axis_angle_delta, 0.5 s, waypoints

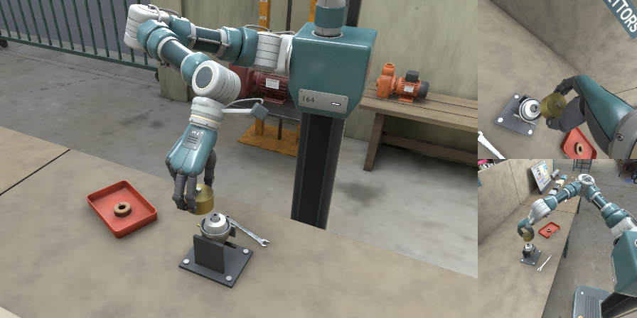R 582 -126 179, 0 0 -100, 99 -11 0, 50, tips 15 13 124, 24 77 125, 6 78 125, -10 42 56, -22 42 51. Camera 1126 169 686, -77 -30 -56, -37 93 1

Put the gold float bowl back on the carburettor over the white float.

position: -0.8 3.0 -3.2; rotation: 0.01 0.01 1.00 2.8; gripper: 3.5; thumb: 0.1 1.4 -0.2; index: -0.1 -0.7 -0.1; middle: 0.0 -0.7 -0.1; ring: 0.0 0.0 0.0; little: 0.0 0.0 0.0
